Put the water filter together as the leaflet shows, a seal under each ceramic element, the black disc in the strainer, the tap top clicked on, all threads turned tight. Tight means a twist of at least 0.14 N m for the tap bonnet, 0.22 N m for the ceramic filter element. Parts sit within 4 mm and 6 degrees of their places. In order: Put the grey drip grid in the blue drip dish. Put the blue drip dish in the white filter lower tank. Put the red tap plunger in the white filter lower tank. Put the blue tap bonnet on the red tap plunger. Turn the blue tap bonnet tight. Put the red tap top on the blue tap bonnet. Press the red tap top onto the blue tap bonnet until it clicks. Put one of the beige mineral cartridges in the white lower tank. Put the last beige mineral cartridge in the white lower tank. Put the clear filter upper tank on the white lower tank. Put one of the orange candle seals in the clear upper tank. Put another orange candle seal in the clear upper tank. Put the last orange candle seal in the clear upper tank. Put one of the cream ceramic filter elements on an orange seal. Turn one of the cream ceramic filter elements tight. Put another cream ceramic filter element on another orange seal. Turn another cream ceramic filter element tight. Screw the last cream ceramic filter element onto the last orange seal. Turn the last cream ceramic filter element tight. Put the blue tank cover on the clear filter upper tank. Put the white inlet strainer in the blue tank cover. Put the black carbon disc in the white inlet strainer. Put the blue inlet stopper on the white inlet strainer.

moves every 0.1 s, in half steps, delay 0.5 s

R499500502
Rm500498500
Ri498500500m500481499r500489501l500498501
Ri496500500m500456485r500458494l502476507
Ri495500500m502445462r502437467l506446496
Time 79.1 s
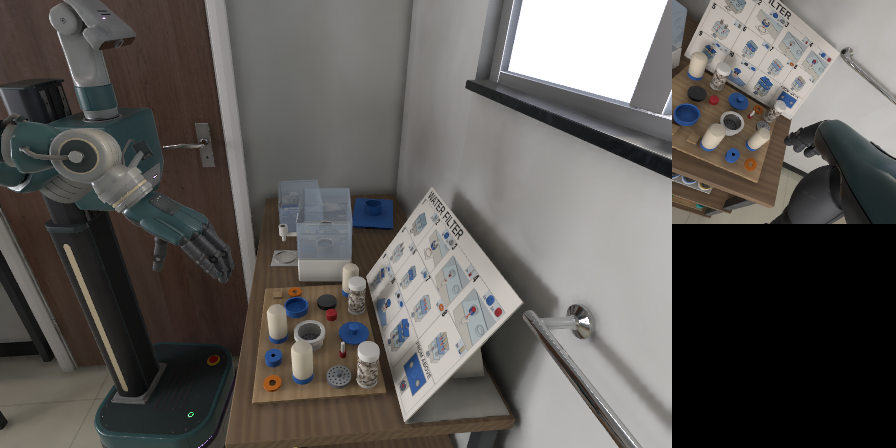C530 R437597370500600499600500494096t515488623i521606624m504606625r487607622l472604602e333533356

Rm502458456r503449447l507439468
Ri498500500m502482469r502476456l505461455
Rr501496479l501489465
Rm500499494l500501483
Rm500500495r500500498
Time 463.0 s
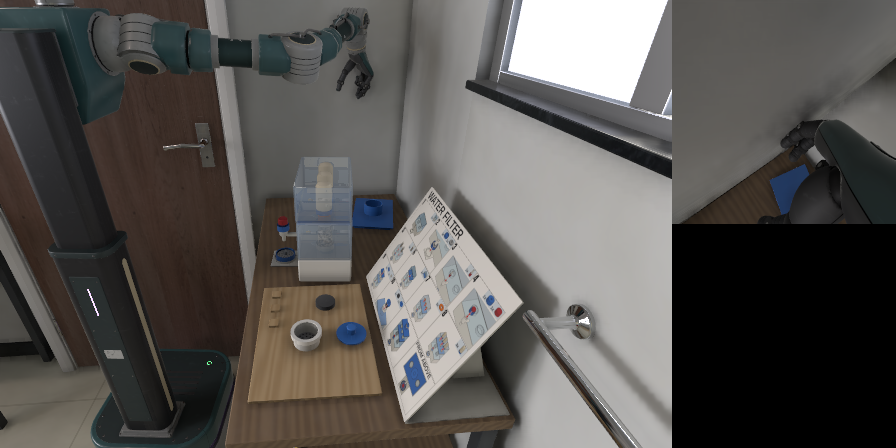C530 R510570575462592502580532550088t515501624i528613619m506594625r490540566l478539559e474528485

R532608449491530481500
R531608451492530479500
R531608451494528479500
R531604451493528481500
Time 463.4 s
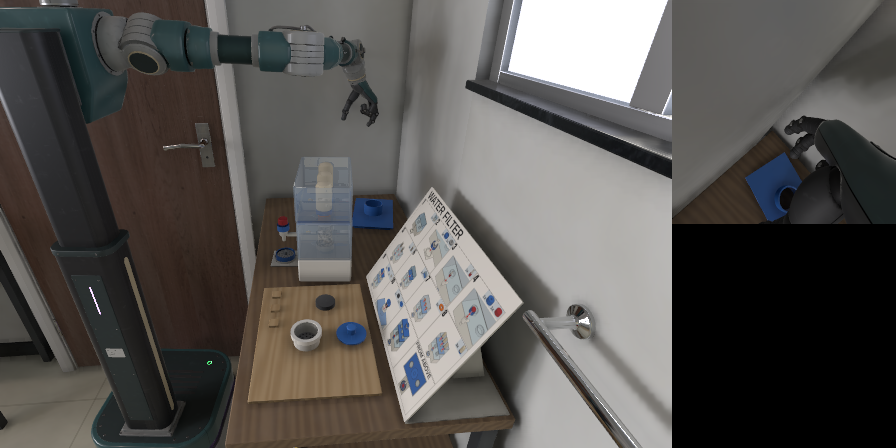C530 R516590565474596502591524534087t515500624i527609621m506594625r490540566l478539559e475525478

R527594456492526483500
R521582464494520486500
R512568474496514491500e484550527
R505556483498508493500e484542527
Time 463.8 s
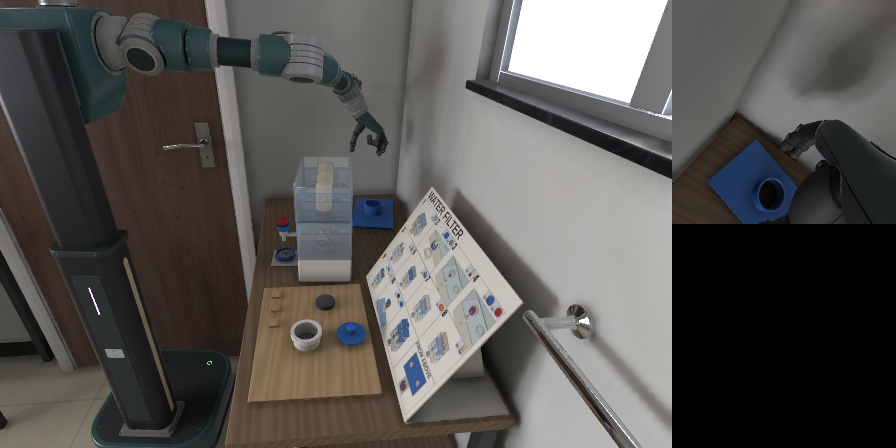C530 R526616553490599501599510509080t515500624i524595625m506594625r490540566l478539559e475531480

R502542492499504496500
R499532496
R497516497
R497504497
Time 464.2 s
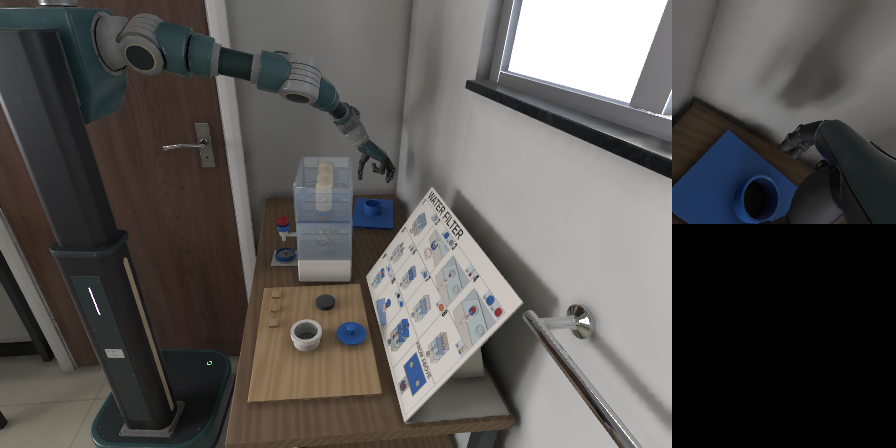C530 R531634546499600497600501494080t515500624i524595625m506594625r490540566l478539559e472543485

hold
hold
hold
hold
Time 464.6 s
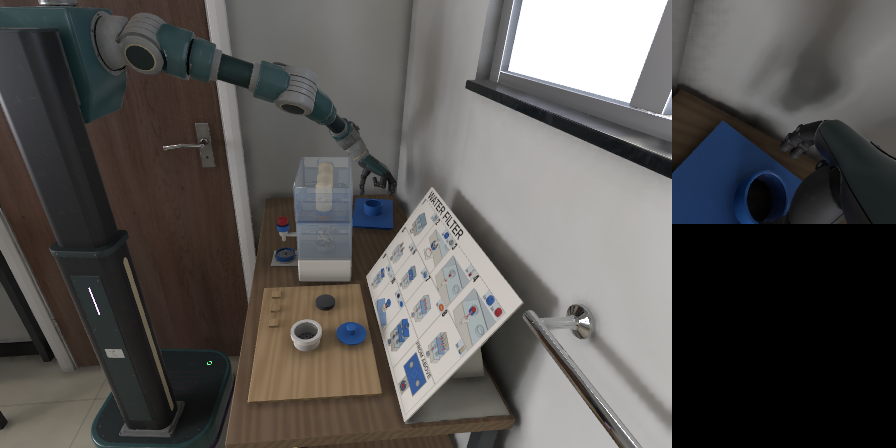C530 R532642545500600497600500492080t515500624i524595625m506594625r490540566l478539559e470548487

R497496497
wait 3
R496508491502504499500
R496522486504506499500t500504500i500497500m500497500
R494534486504506499500i500498501m500499500
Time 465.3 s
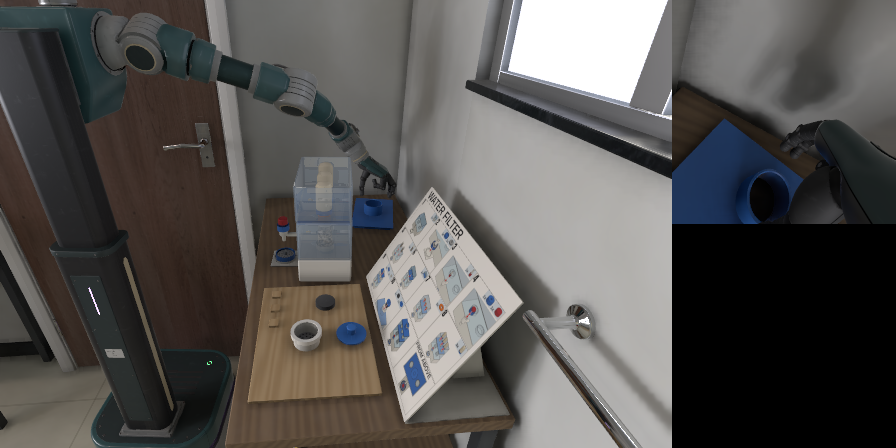C530 R532642545500600497600499492080t515500624i524595625m506594625r490540566l478539559e470548487

R493538490502504499500t501515501i500493501m500493500r500500498l500500499
R493534494t500502500i500499500m500499500r499500500l500500501
R495524496t500507501i500497500m500497500r500500499l501500499
R497510497t500506500i500497500m500496500r500501498l501500498
Rt500508500i500495500r500500497
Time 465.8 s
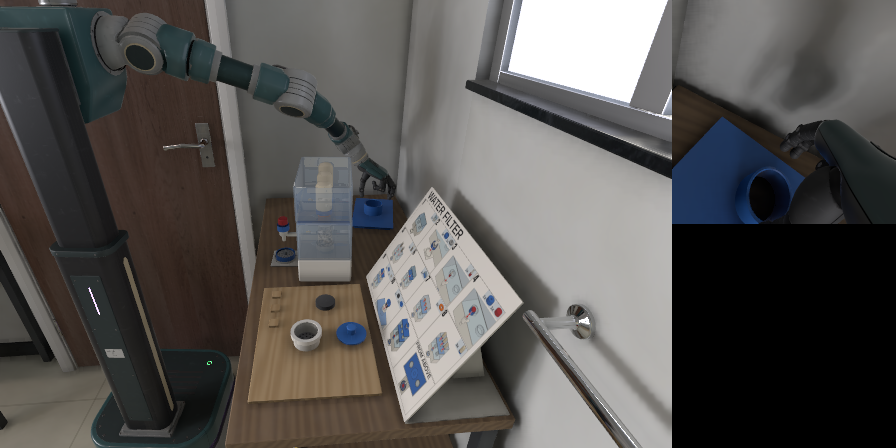C530 R532646543501600499599499489075t515502624i524593625m506593625r490540566l478539559e469550488

Rt500500499i500498500m501500500r500500501l500500501
Rt500501500i500501500m500498500
Rt501515498i500495500m500492499r500501500l500500501
Rt502527495i499488499m500486497r500500497l500500497
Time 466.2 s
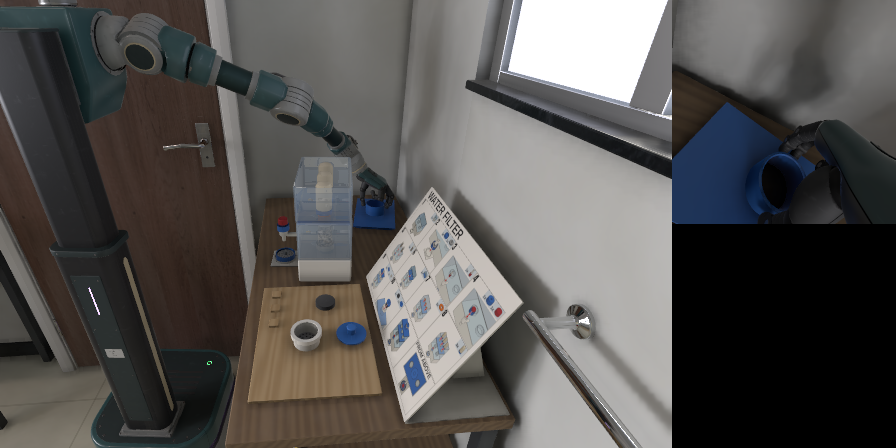C530 R531652543501600499599499488066t515509625i524590626m506590625r490540565l479539559e467555489

Rt502530493i499486499m500484497r500500497l501500497
Rt502531493i499484499m500481497r500500497
Rr500500497l501501498
Rt501531493l500500498
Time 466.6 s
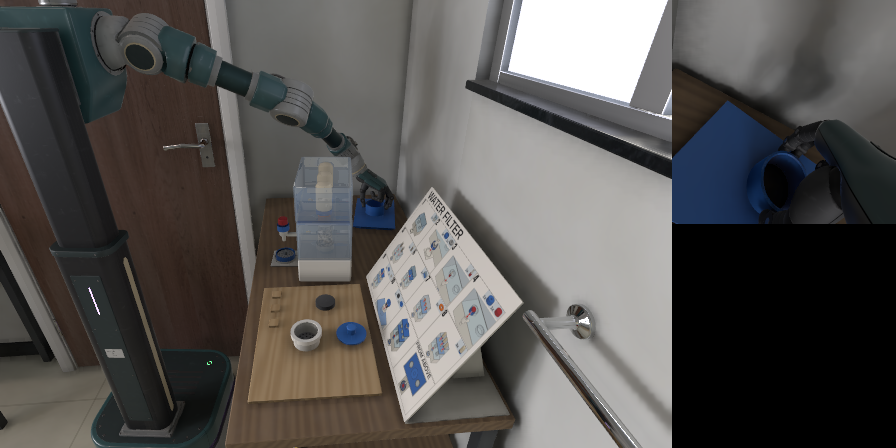C530 R531652543501600499599499488060t516513625i524587626m506588625r490541564l479539559e467555489

Rr500500497l500500498
Rl500500498
hold
Rr500501498l500501498
R498498499e493514502
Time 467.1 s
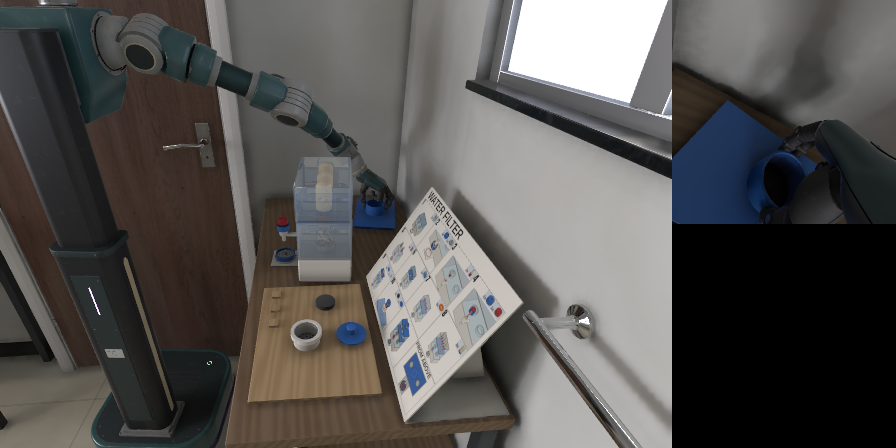C530 R531652543501600499599499488058t516514625i524586626m506587625r490540560l479540554e467555489

Re490522497
R497498497t503532492r499501499l500501499e488528492
Re488528492
Re486530492
Rr500502499e485530494
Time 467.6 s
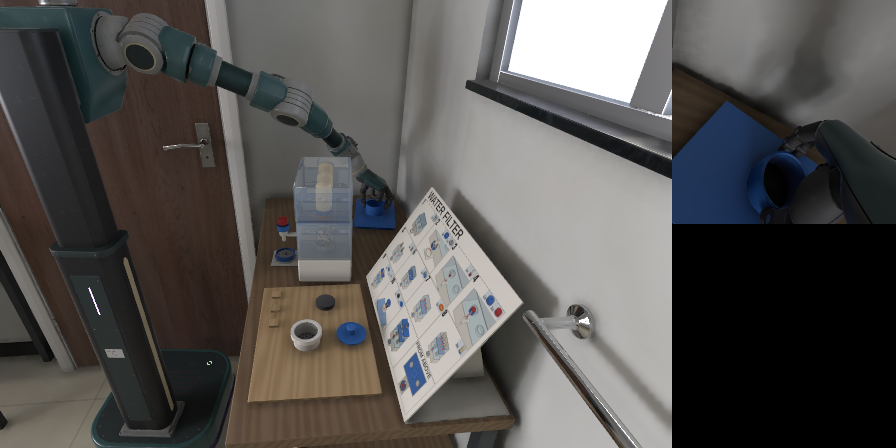C530 R531652543501600499599499488058t515514625i524586626m506587625r490541558l479540552e466555489

R497496497e483530495
Re482532497
Re480532498
Re479532502
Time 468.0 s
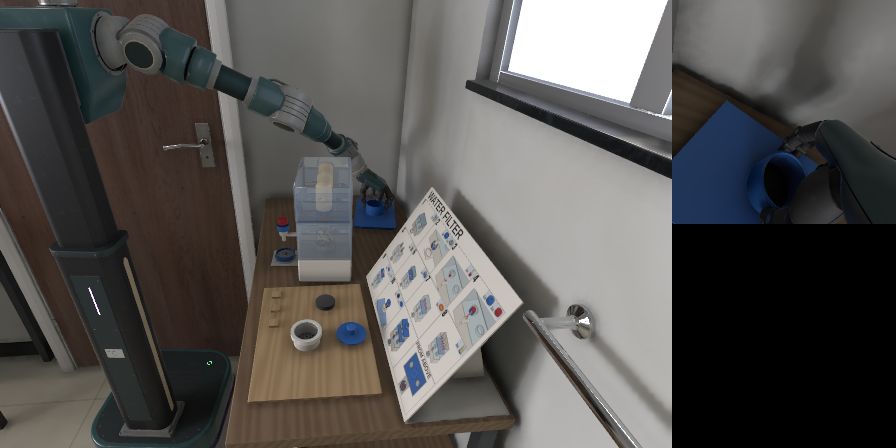C530 R531652543501600499599499488058t516514624i524586626m506587625r490542556l478542551e464560486

Re478532504
R499496498e476532505
Re474532509
Re474530511
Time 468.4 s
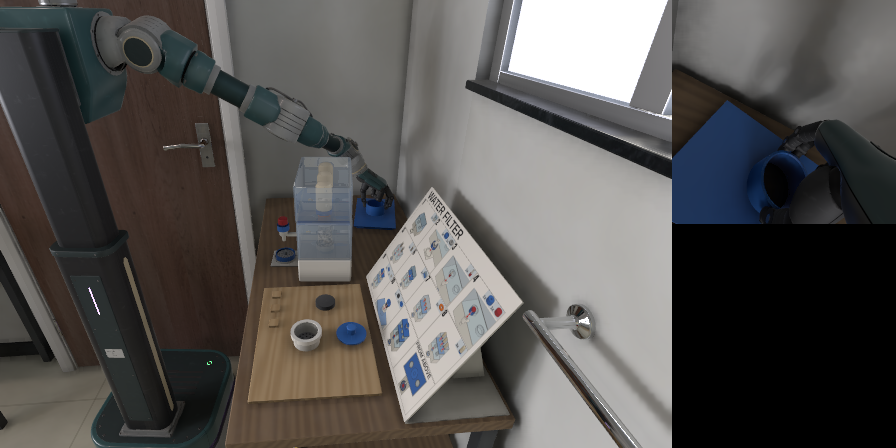C530 R531652543501600499599499488058t516514624i524586626m506587625r490543556l478542551e461566484

Re473530515
R487512500e468534516
R501504502500500500500 B500500500
hold
